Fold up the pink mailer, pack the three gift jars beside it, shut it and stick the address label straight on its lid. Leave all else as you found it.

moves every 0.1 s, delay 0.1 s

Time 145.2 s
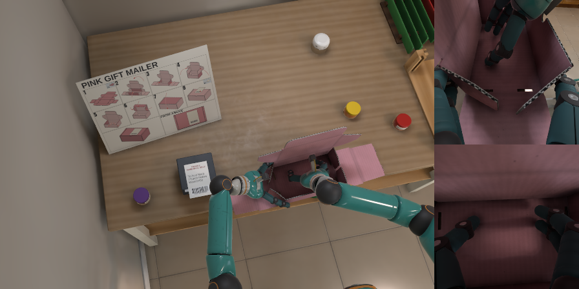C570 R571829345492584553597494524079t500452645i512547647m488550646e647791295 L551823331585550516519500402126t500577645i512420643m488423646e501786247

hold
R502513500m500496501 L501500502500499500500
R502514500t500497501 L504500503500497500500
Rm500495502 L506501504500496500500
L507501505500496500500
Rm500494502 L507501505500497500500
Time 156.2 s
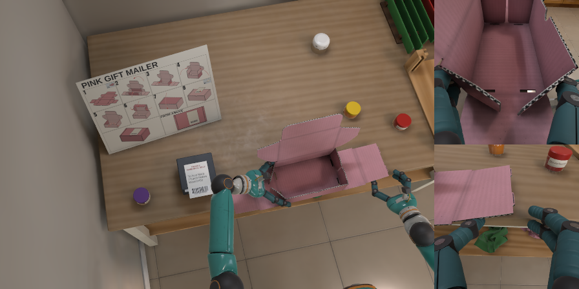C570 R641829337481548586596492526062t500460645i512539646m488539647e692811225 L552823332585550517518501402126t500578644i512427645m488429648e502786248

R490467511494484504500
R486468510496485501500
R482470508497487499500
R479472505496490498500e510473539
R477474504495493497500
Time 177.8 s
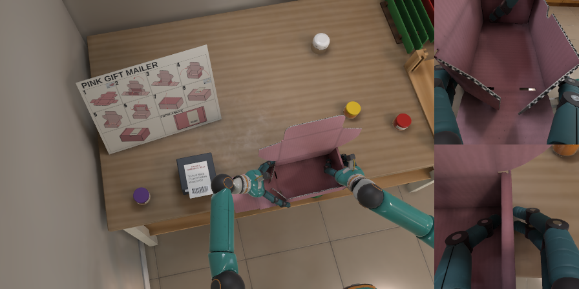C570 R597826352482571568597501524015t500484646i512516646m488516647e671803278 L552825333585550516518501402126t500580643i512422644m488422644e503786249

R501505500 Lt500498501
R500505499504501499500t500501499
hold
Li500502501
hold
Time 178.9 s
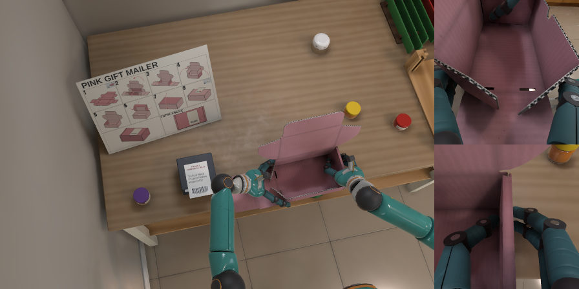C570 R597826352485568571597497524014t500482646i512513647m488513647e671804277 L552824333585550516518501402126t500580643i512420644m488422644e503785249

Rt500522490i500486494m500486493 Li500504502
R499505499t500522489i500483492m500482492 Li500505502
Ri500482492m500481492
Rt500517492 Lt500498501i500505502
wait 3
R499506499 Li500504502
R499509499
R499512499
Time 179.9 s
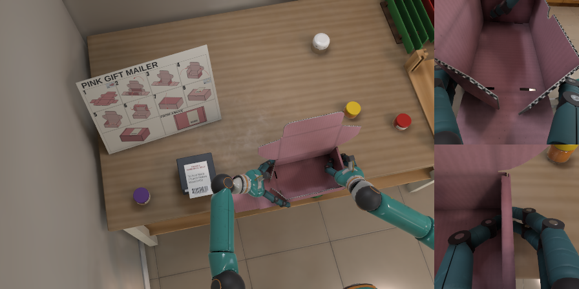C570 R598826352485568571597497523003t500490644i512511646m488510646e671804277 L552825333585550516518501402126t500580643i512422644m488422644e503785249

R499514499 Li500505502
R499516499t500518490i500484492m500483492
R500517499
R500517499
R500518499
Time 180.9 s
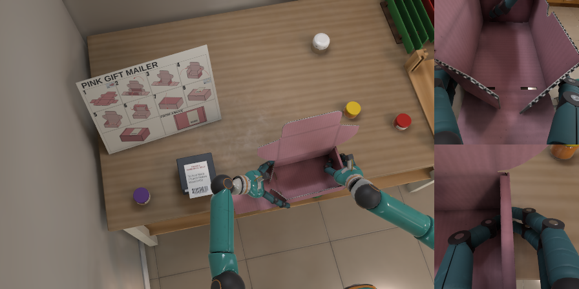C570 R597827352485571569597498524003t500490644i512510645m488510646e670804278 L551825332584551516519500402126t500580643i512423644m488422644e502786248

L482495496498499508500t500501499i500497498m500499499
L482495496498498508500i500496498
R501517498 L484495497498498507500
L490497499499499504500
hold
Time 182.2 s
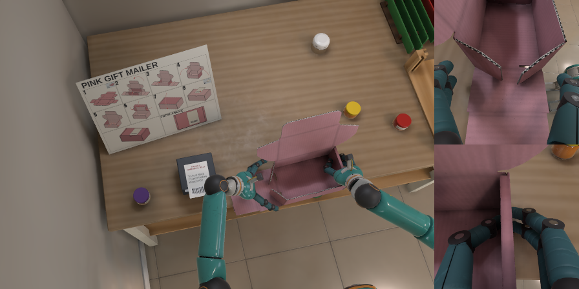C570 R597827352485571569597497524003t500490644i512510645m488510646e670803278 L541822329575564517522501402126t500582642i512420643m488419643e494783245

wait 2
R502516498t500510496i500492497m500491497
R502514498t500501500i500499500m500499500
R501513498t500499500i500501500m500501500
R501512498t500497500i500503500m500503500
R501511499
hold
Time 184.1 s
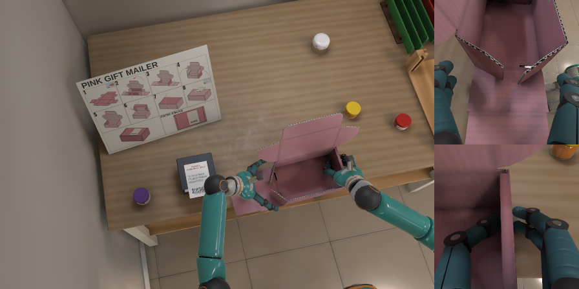C570 R597827351485570570597497524016t500483645i512516647m488516646e670804277 L541822329575564517522501402126t500582642i512420643m488419643e494783245

Rt500504501i500494500m500496501
hold
Rt500504500i500494500m500495500
Rt500506500i500494500m500494500
Rt500506499i500499499m500494499
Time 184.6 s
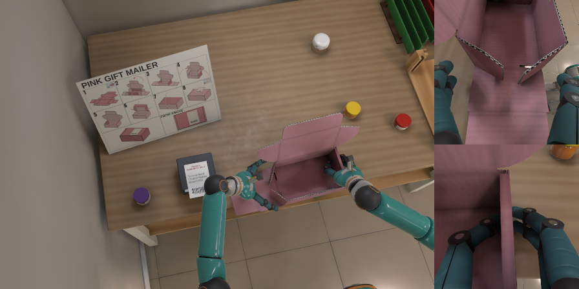C570 R597827351485570570597497524008t500487646i512512647m488512647e670804277 L541822329575564517522501402126t500582642i512420643m488419643e494783245

Rt500501499i500497499m500498499
Rt500504498i500495498m500496498
R501511500t500508496i500492497m500493497
Rt500510495i500491496m500492496
hold
Ri500491497m500492497
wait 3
Lt500490504i500507504m500508504
L500501500499500501500t500486504i500511504m500512504
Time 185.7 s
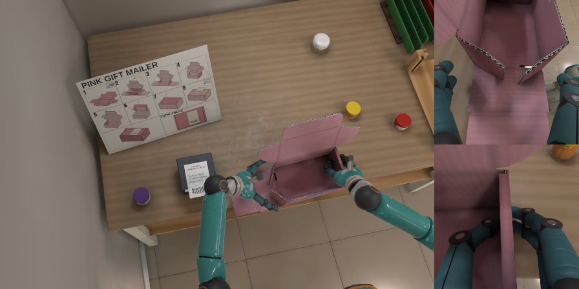C570 R597827351485570570597497524005t500489645i512511647m488511647e670804277 L541822329575564517522501402126t500582642i512420643m488419643e494783245

L500502500t500488503
L500502500500499501500t500495501i500510501m500510501
L500501500500499501500i500513500m500513500
R501510500 L500501500499499501500i500512500m500512500
L500501500499499501500t500495500i500512500m500512500
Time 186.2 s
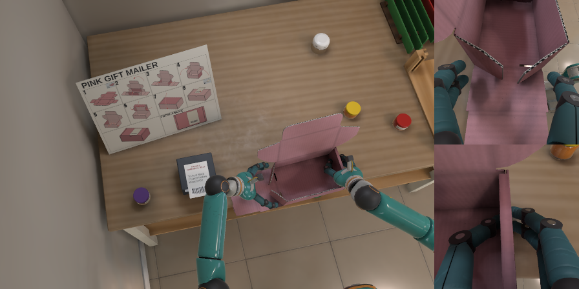C570 R597827351485570570597497524005t500489645i512510647m488511647e670804277 L541822329573566517523500403114t500569646i512438647m488438647e494783244

Lt500490500i500512500m500512500
L499501500500500501500t500489500i500512500m500512500
L500502500499500502500t500490500i500512500m500512500
Lt500491500i500512500m500512500
L501501500499499501500t500491500i500512500m500512500
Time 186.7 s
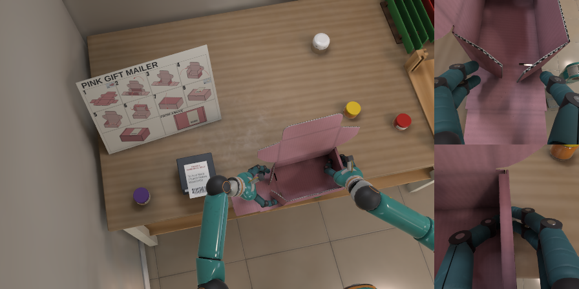C570 R597827351485570570597497524005t500489645i512510647m488510647e670804277 L540822329571568517524500403085t500557646i512455646m488455647e493783244

L502501500t500491500i500512500m500512500
L503501501500500501500t500490500i500512500m500512500
L503501502500500502500t500490500i500510500m500505500
L503500502t500490500i500505500m500505500
L503501501499500501500t500489500i500504500m500503500
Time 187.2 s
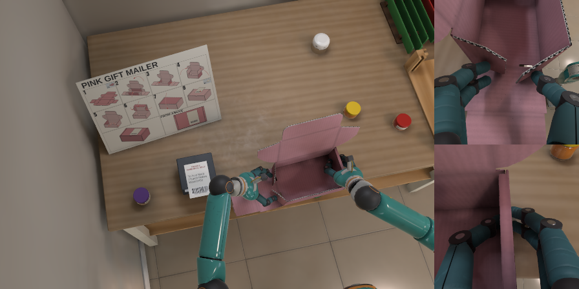C570 R597827351485570570597497524005t500488645i512510647m488510647e670804277 L542822329569570518525500403056t500543646i512470647m488470647e493783244

L503501501499501501500t500488500
L504500502t500499500i500502500
L506498503500500501500t500491498i500509498m500509498
L507498503500500502500t500482495i500515496m500515496
L507498503499500502500t500476493i500518495m500518495
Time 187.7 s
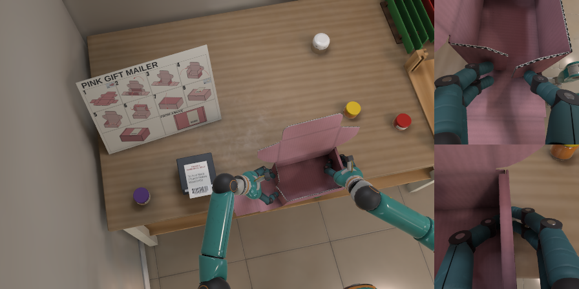C570 R597827351485570570597497524005t500488645i512510647m488510647e670804277 L544822329568571517524500403039t500532645i512476646m488476646e494782245

L506498502t500484495i500510497m500509497
L506498502499500501500t500497500i500499501m500498501
L508498503500500502500t500508504i500490503m500490503
L511498504t500512505i500488504m500488504
L512497504
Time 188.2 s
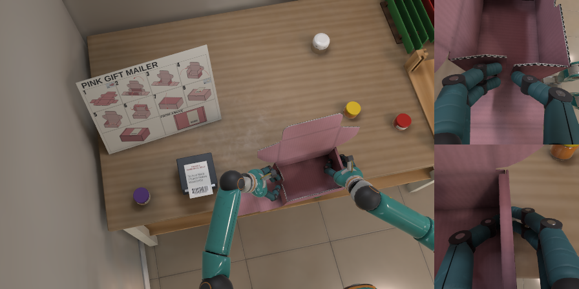C570 R597827351485570570597497524005t500488645i512510647m488510647e670804277 L548820330566574516524500403017t500517643i512484644m488482645e495781247

L513497504499500501500
L516496506m500498500
L521496507i500497500
L523497507t500502500m500499500
L521498507i500497500m500498500
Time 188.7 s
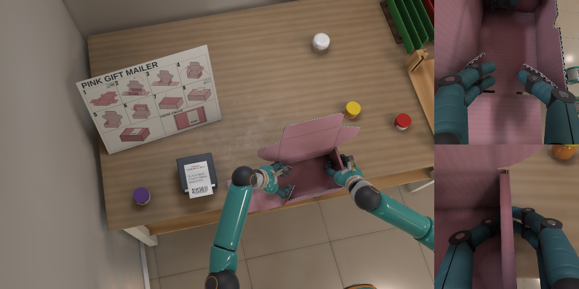C570 R597827351485570570597497523005t500489645i512511647m488511647e670804277 L556818332565574516524500403031t500524645i512477646m488476646e499780250

L513499504t500502500
hold
L500501501t500502500i500498500
L500501501
hold
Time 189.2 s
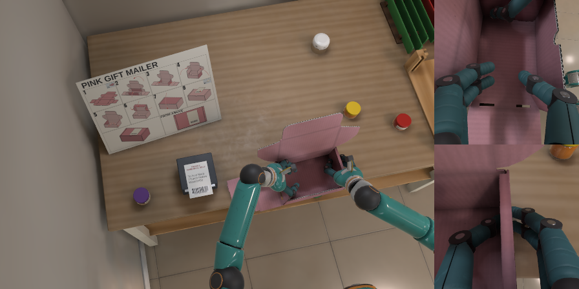C570 R597827351485570570597497523005t500489645i512511647m488511647e670804277 L561817334565574516524500403034t500526645i512475646m488475646e502780252

hold
Lt500501501
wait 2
L485491497t500502500i500498500m500498500
L471481493500499500500t500507501i500493501m500493501e476493490
L465480489501492499500t500512501i500489501m500488501e468497479
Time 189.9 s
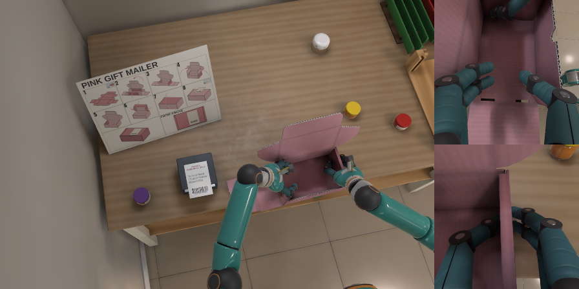C570 R597827351485570570597497523005t500489645i512511647m488511647e670804277 L557814333565574516524500403036t500527645i512474646m488474646e501780252

L468485484501485499500t500512500i500488500m500488500e467506469
L473491483501480499500t500510500i500492500
L478496484501477499500t500505500
L481498485501476499500t500501500
L482497485501476499500
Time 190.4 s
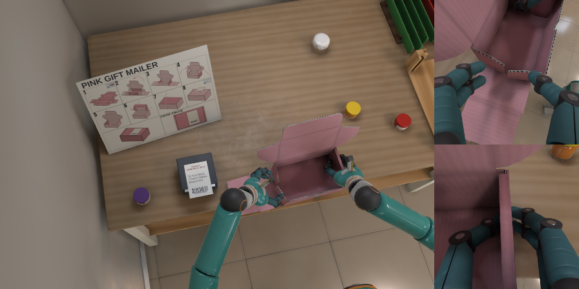C570 R597827351485570570597497524005t500489645i512510647m488511647e670804277 L541808325556573539555502417062t500541646i512462647m488462646e484782236

L482498485502477499500
L481498486502477499500
L482498486501476499500
L482499485502476499500
L483504484503477499500
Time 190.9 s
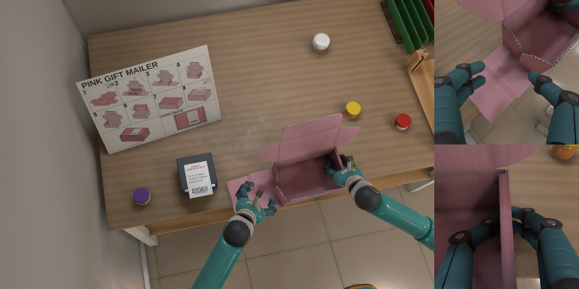C570 R597827351485570570597497524005t500489645i512510647m488511647e670804277 L530807317534571562586503449062t500540646i512462647m488461646e477788219

L483510482503477499500
L485519478506477500500
L487529475508478500500
L488537472510478501500
L489538472510480501500e536533445
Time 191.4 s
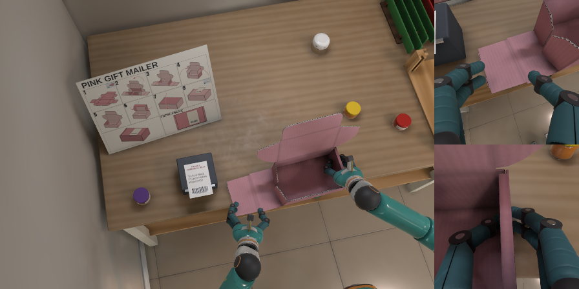C570 R597827351485570570597497524005t500489645i512510647m488511647e670804277 L521816306505563578599504490062t500540646i512461647m488461646e482801200

L494524482507488501500e524518465
L498509494
hold
hold
R502511500 L499515497503492504500
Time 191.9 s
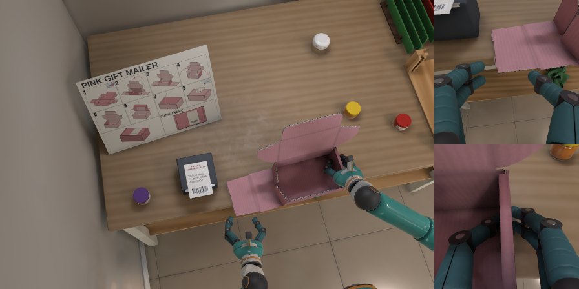C570 R597827351485570570597497524005t500488645i512510647m488510647e670804277 L518824299492556583600505506062t500540646i512461647m488461646e492809184

L499526494507485507500
L499524501506486506500
L497515513504490504500e527512507
R501511501 L494508521502494502500e512506518
L493502522e502502520
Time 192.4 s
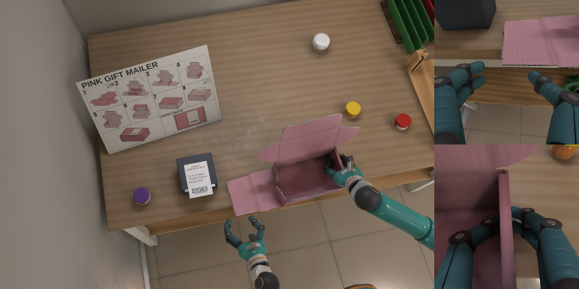C570 R597827351485570570597497523005t500488645i512510647m488510647e670804277 L516833301471547583596512526062t500540646i512461647m488461646e508817182

L493487517500504497500e483494515
L493473510500511494500e463484508
L495467509499515492500e453476509
L499467511498516491500e453472514
L505466513497516494500
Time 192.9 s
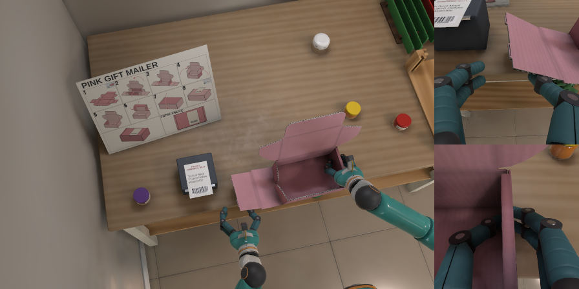C570 R597827352485570570597497524005t500488645i512511647m488510647e670804277 L514823309489550586599504511062t500540646i512461647m488461646e497812189

L509468512497515497500t500500499
L513469513496513499500
L515473514495511500500
L519475515494507500500t500501500
L521477515493503500500e498485540
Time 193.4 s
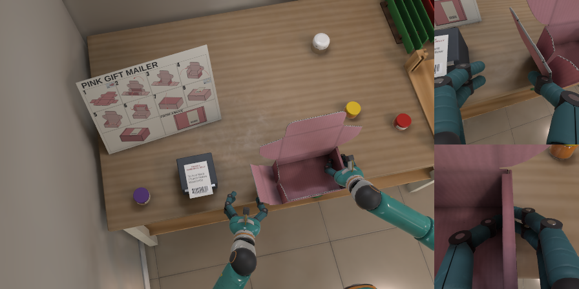C570 R597827352485570570597497524005t500489645i512511647m488510647e670804277 L521806315511556582599500487061t500540645i512461647m488461646e481799202

L525480515492500500500
L527484515491496500500
L529488515490490499500
L530493514490486498500
L526499510491483494500
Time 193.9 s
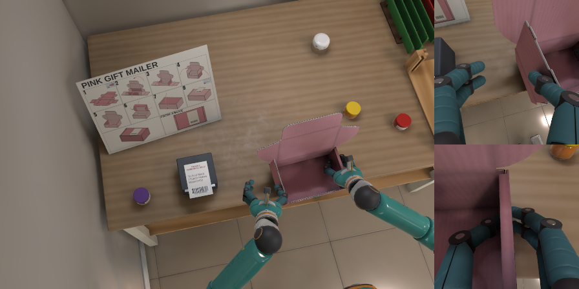C570 R597827351485570570597497523005t500488645i512510647m488510647e670804277 L535797322505568573600498495062t500540645i512461647m488461646e487793227

L520505506493482489500t500500501e529504523
L517509506495484487500
L517512509496487487500t500501501
L517515513497493488500
L517518514497498490500
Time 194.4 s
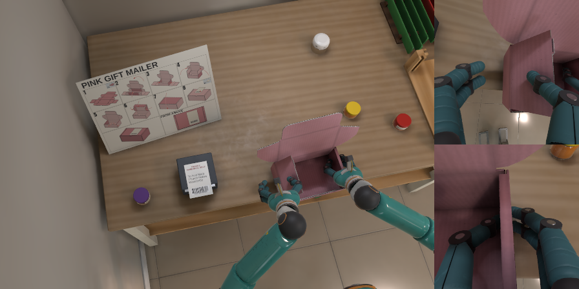C570 R597827351485570570597497523005t500488645i512510647m488510647e669804277 L546801326501576565595479523060t500538646i512461647m488461646e503796239

L514520515498500492500t500504500
L511522515499501495500
L507524515499501501500
L504523514498500505500e505498506
L501514509499500504500
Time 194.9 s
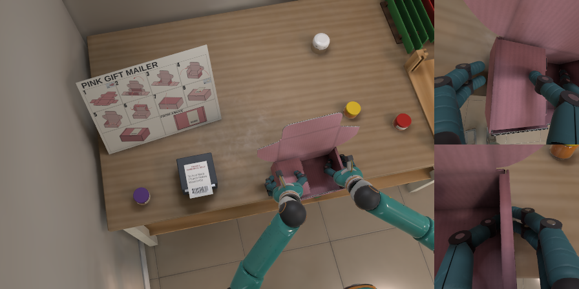C570 R597827351485570570597497523005t500488645i512510647m488510647e669804277 L553812333507578562593473524063t500542646i512461647m488461646e510799240

L500506504500500502500
L499501501500500501500
L500501501t500499500
L500501502t500496500i500504500m500504500
L499502505501500502500t500495500i500505500m500505500
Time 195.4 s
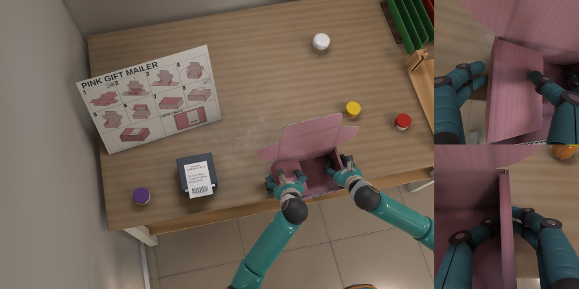C570 R597827351485570570597497523005t500488645i512510647m488510647e669804277 L553814334505578562594476524064t500542646i512461647m488461646e511798241

L499503508503500503500t500495500i500505500
L499505509504500503500t500495500i500505500m500505500
L498506507503499503500t500495500i500505500m500505500
L497506505503499504500t500495500i500505500m500501500
L497505505502499505500t500495500i500505500m500499500
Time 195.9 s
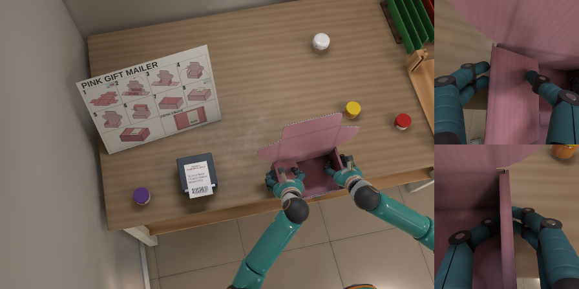C570 R597827351485570570597497523005t500488645i512510647m488510647e669804277 L552816337500575566595479523051t500536646i512469647m488467646e511798241

L496506505502499505500t500500499i500505500
L496506505502500505500i500505500
L495507504502500505500t500497500i500501500m500502500
L495507504501499504500t500492499i500503499m500505499
L496506504501499504500
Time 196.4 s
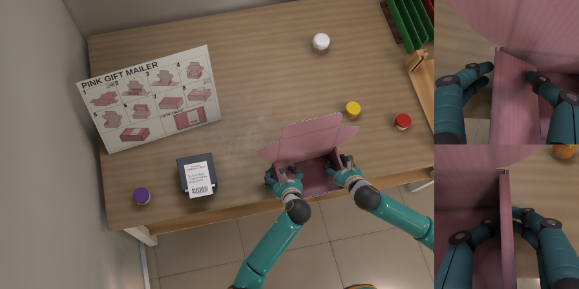C570 R597827351485570570597497523005t500488645i512510647m488510647e669804277 L550818339494572569596486523048t500536645i512474647m488467646e512798241

L497504504501499504500
L496504503500500504500t500494499i500502499m500503500
Li500502500
Lt500495500i500502500
L500501501500500500500t500495500i500502500m500502500
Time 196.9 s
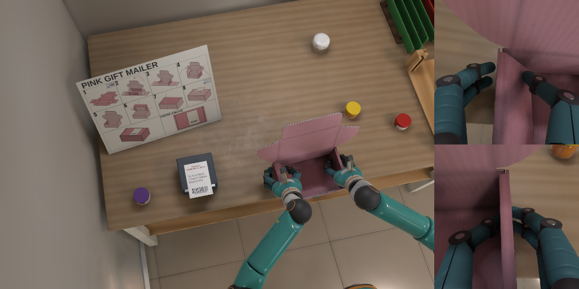C570 R597827351485570570597497523005t500488645i512510647m488510647e669804277 L549820340490571570597491523039t500531645i512477646m488472646e512798241

Lt500495500i500502500
Lt500495499i500502500m500502500
Lt500495499i500503500m500502500
Lt500495499m500502500
Lt500494499m500502500
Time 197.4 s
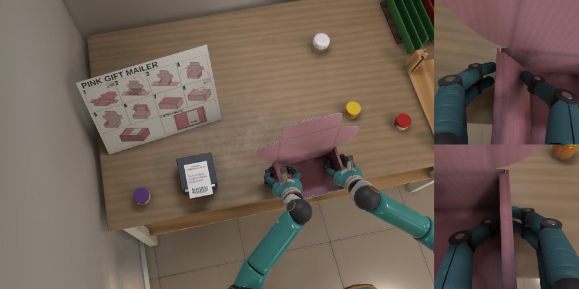C570 R597827351485570570597497523005t500488645i512510647m488510647e669804277 L549820340490571570597491523035t500528645i512478646m488474646e512798241

L498501501t500493499i500504499m500503500
L496501502500499502500t500492499i500505499m500503500
L496502502500499503500t500492498i500506498m500504499
L497503503500499504500t500491498i500506499m500505499
L497503503500500504500t500491498i500506499m500505499
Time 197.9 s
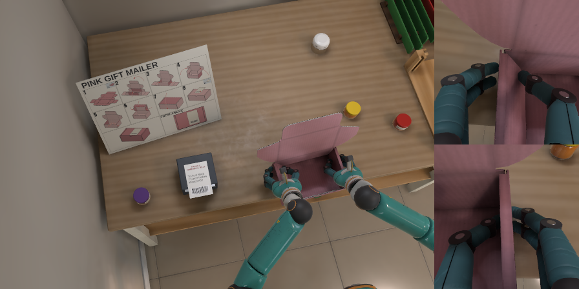C570 R597827351485570570597497523005t500488645i512510647m488510647e669804277 L548820341486570570597495524025t500523644i512483645m488479645e512798241

L496504502500500504500t500491498i500506499m500505499
L497505502499500503500t500491498i500506499m500505500
L498507502499500502500t500492498i500506499m500504500
L498507501t500492498i500506499m500504500
L498506501499499501500t500492498i500507498m500503499
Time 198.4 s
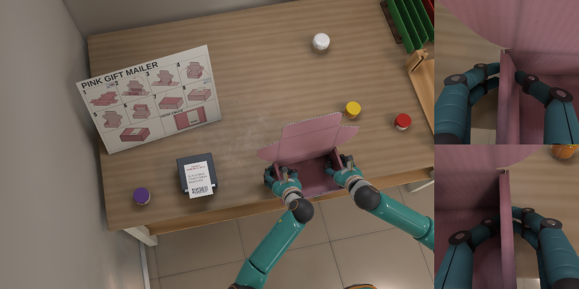C570 R597827351485570569597497523005t500488645i512510647m488510647e669804277 L548821341484569570597499523017t500519644i512486645m488485645e513798242

L498506501
Li500507498
Lt500491498i500508498m500503499
L497505500500500497500t500486495i500512496m500507498
L495505500501500493500t500485494i500513495m500508497
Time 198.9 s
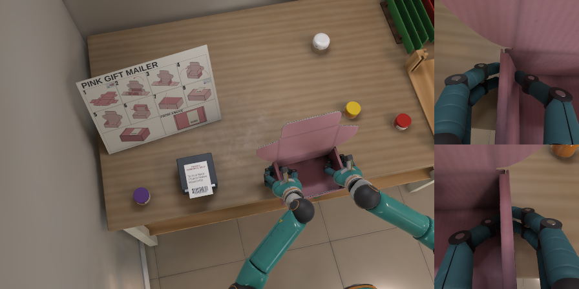C570 R597827352486571569597497523005t500488645i512510647m488510647e669804278 L548821341483569570597499524016t500519644i512486645m488485645e513798242

L495505500501500491500t500483494i500514495m500510497
L495504500501500491500t500482493
L495504500501499492500t500481492i500513495m500510496
L495504500501499493500t500479491e493503493
L495504500501499495500m500510496
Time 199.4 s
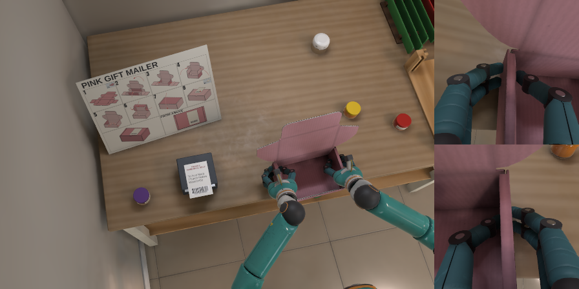C570 R597827351485571569597497523005t500488645i512510647m488510647e669804278 L547821341495569573596482523015t500520645i512489644m488487644e510801238

Lt500477490m500511496
hold
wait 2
L496504501t500484494i500508497m500507497
L497504501499499501500t500496499i500502500m500502500
L498504501t500501500i500499500m500499500
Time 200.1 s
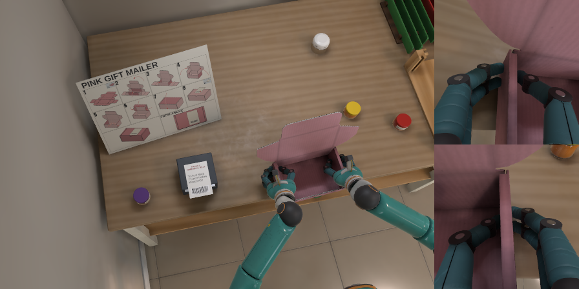C570 R597827351485571569597497523005t500488645i512510647m488510647e669804277 L547821341496568573595480523015t500520645i512490644m488487644e509801237

L499504502499499501500t500502500i500497500m500497500
Lt500502500i500496500m500496500
L500502502499500501500t500503499i500495500m500495500
L501503501497500503500
L502505501494500505500i500498500m500498500
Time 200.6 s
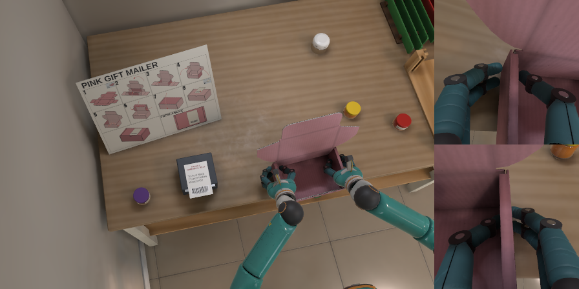C570 R597827351485570570597497523005t500488645i512510647m488510647e669804277 L547822341493570571596484524026t500526645i512485645m488482644e511800239

L501506502492500506500
L501506502492500507500t500499500
L501506501493500507500
L500506501493500506500t500498500
L500506502493500506500
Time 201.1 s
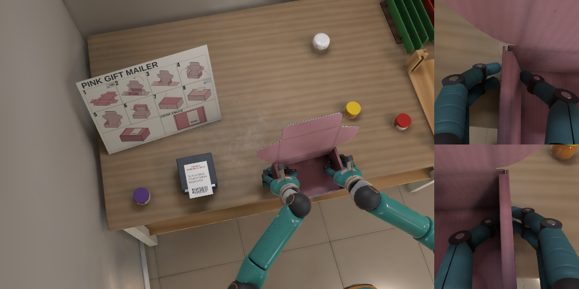C570 R597827351485570570597497523005t500488645i512510647m488510647e669804277 L547825341485576563597498525027t500527645i512484645m488481644e514797244

L501506502493500506500
L500504501495500504500t500497500
hold
hold
Lt500500501i500500502m500500502
Lt500501500i500501502
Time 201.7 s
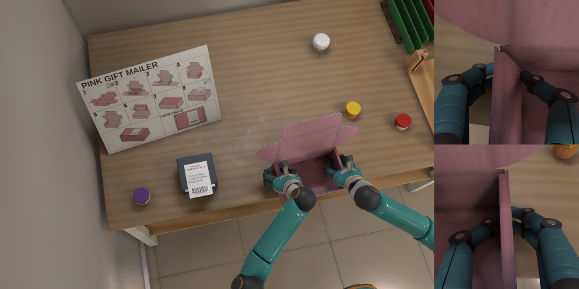C570 R597827351485570570597497524005t500488645i512510647m488510647e669804277 L547826341480580557597507525029t500528646i512483646m488481645e517794248

Lm500501502
Li500504501m500503501
L500502501i500505500m500504500
Lt500500501i500505500m500505500
Li500501499m500505500
Lm500505500
Lt500499499m500505500
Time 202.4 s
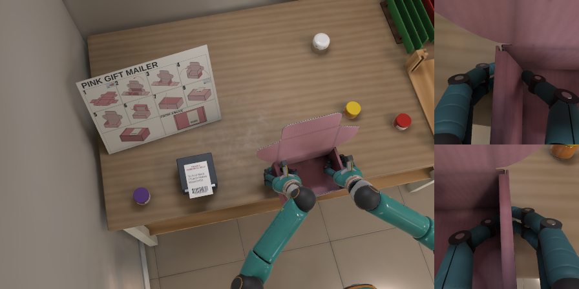C570 R597827351485570570597497524005t500488645i512510647m488510647e669804277 L547826341480580557597507525027t500530646i512486647m488486647e517794248

Lt500498499m500501500
Lt500489497i500508497m500507497
Lt500479494i500515495m500513494
Lt500473490i500519492m500519491
Li500519492
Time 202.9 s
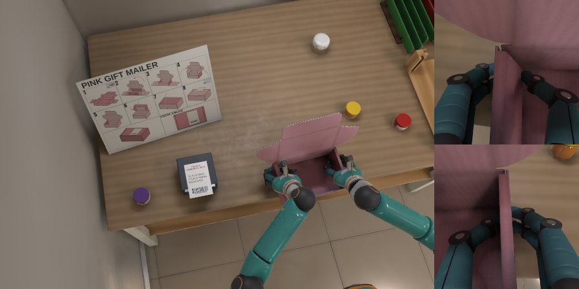C570 R597827351485570570597497524005t500488645i512510647m488510647e669804277 L547826341480580557597507525022t500527645i512487646m488488647e517794248

Lt500477491i500520491m500519491
L503500501500501500500t500482493i500519492m500519491
Lt500489496i500518492m500518491
L504500501500501498500
L504500501501501497500t500489496
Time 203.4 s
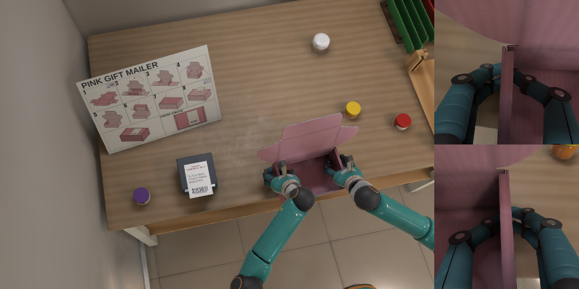C570 R597827351485570570597497523005t500488645i512510647m488510647e670804277 L546827342479580556596507525004t500514642i512493645m488494645e516794248

L503500500502501494500
L503499500502501490500e492504492
L502499500503501488500
L502499500503500488500
L502500500503500489500
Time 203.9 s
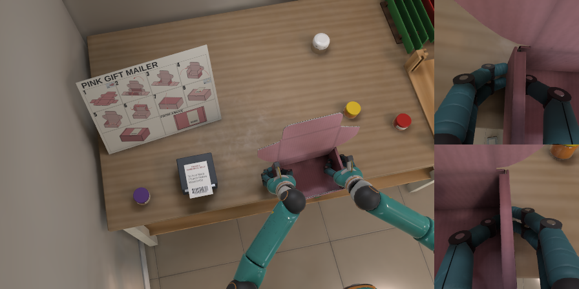C570 R597827351485570570597497523005t500488645i512510647m488510647e670804277 L546826341491580559597492525004t500516643i512495644m488494645e513796244

L502500500503501490500t500487494i500514493
hold
hold
hold
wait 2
R500507507 L501498509
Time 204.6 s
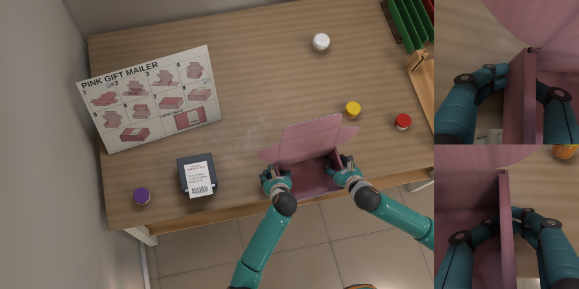C570 R597827351485570570597497524005t500488645i512510647m488510647e670804277 L545827341499579561595482524004t500517643i512496644m488494645e511798241

R498504514 L499498516
R496503521 L497498522
R494503523 L495499523i500511494e503487514
R494503523 L494499523e504486515
R494503523 L494500524e506486515
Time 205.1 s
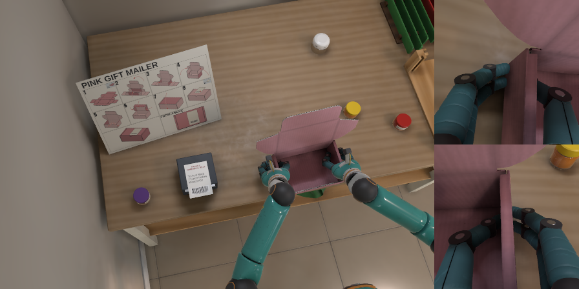C570 R596826359486569571597497523005t500488645i512510647m488510647e667803280 L544826349500579561595482524004t500517643i512497644m488495644e513794246

R494503524 L495501524500499499500e508485515
R494503523 L495501522
R496503514 L496501514
L499501504
hold
